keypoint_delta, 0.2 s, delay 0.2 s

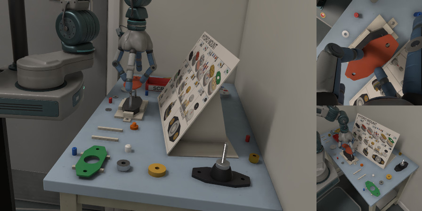R -57 315 1023, 0 100 0, 100 0 -10, 38, tips 0 -28 156, 109 0 150, 0 28 156, -98 0 156. Base. Camera 430, 3 37 93, 100 -7 0

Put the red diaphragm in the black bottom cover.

R500517500514500500484501502t500512495i500500499m500480491r499500500 B500500500
